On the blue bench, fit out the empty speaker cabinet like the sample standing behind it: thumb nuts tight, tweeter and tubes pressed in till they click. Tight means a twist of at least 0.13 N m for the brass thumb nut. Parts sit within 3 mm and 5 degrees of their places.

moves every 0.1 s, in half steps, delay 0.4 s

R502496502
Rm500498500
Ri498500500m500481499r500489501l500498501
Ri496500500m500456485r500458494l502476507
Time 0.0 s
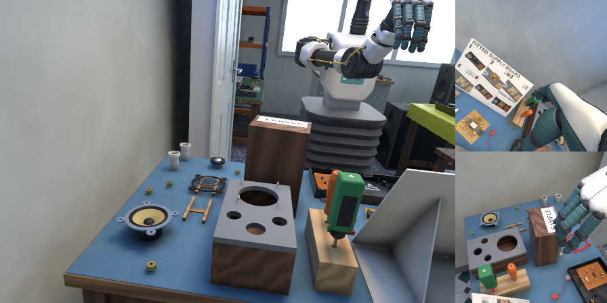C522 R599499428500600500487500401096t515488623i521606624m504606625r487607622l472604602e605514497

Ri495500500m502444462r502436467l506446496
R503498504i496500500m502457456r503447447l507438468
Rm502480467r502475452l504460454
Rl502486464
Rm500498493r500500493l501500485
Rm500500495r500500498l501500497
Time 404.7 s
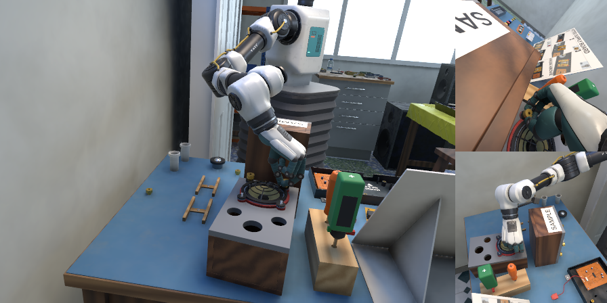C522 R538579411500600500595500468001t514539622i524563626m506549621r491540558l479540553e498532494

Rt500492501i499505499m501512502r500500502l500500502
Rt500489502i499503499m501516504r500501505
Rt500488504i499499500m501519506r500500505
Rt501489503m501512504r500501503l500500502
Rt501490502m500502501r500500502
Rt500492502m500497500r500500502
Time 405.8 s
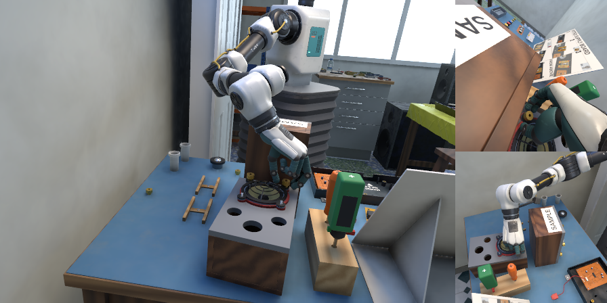C522 R539578411500600500595500468027t518525625i524566626m507568625r491540564l478540557e498532494

R500498498500444500500t495502500
R500498498498432500500t493501499
R504498497498440500500t490500499
R502498498500464500500t489497500
R502498500500486500500t488494500
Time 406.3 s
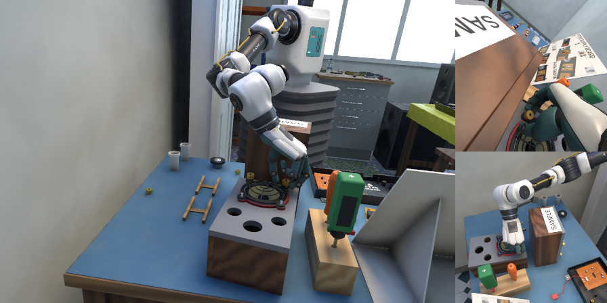C522 R539578412499600501598501480023t520527625i524565626m506566625r491540565l479539560e501533493

Rt491492501
Rt491491501
Rt495492502i500495500m500495500
Rt500493502
R502496498t501494502i500494500m500494500
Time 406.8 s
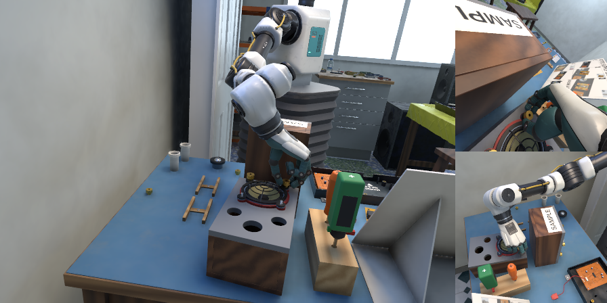C522 R539578411500600501599500512016t516534623i524565626m506566625r491540566l479539560e516530484

Rt501498500i500498499m500498499
R500498500500502500500t501516495i498491497m499492496r499501499l500500498
Rt503532484i496482492m499485491r500500497
R500496502500506500500t505541476i495476489m499480488l501500497
R500494502498524500500t505538477m499482489r500500497
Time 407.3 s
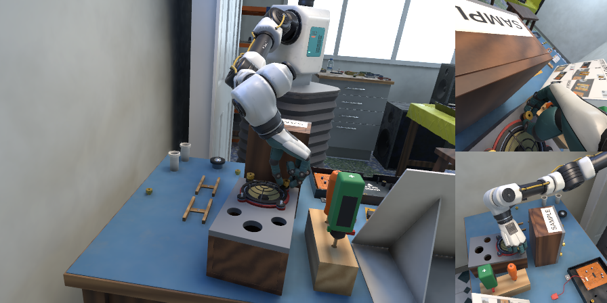C522 R539578411500600500599500512012t516533623i524561626m506560626r491540565l479539560e516530484

R502494502498546500500t505538477i495475488m499481489r500500497l501501498
R505494505498562500500t505535480i490476489m501490496r500500497l500500498
R507492505498564498500t506530484i491480492r500500497l500500498
R509494504498546498500t505526487i492479492m500495498r500500497l500500498
Rt503520491i491483494m498498500l500501498
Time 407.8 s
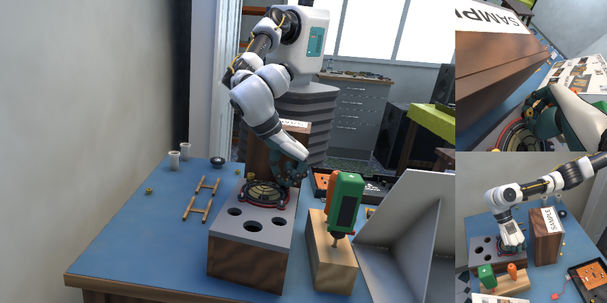C522 R538579411499600501600501502000t515541621i530558625m505549619r490540562l479540557e514531485

Rt502513495i491488495m499501501r500501498l500501498
Rt503508497i496488496m500506503l500501498
R505496503t503504499i497490497m501507504r499501498l500501498
Rt502502500i498492498m501508505r499501499
Rt502501500m501509504
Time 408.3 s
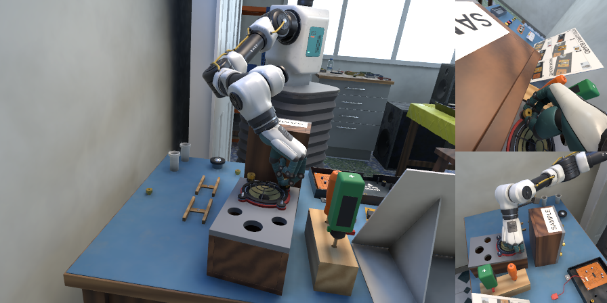C522 R539578411499600500595501468000t514540622i526562627m506547620r491540558l479540553e499532494

Rt501501500i499496499m500504502
Rt500501500i500499500m500500499r501500500
Rt500498500i500502500m500502500l500500501
Rt500496500i500504500m500504501
Rt500492500i499506499m500512502r500499502
Rt501489501i498503499m501518505l500500503
Rt501488502i498500499m501522507r499499506l501498505
Rt501488502m501522507r499500504l500499503
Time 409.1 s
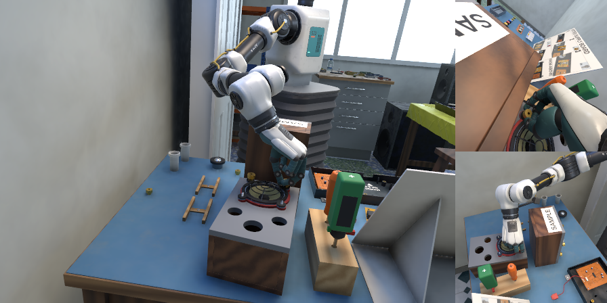C522 R539578411499600500595500467002t514538623i526564627m505547619r491541557l478542551e498532494

Rt501490502i500498499m501507502r500500503l500499502
Rt500491502m500498500r500500502l500500502
Ri500499500m500494499r500500502
Rr500500502
Rt498495501r500500502l500500501
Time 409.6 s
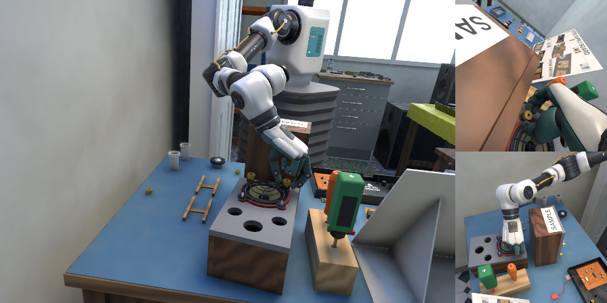C522 R540578411500600500595500468024t515529623i524567626m506569625r490540561l478540556e498532494

R498502502500498500500t498499500i500499500m500499500r500500502l501499502
R498502500500478500500t499505499i499497499m500498499l501499501
R498502500502454500500t499513497i499494498m500494498r500501498l501500499
R500502498502436500500t499519495i499491498m499492497r500500497l501500497
R502500500500432500500t499515495i499491498r500500497
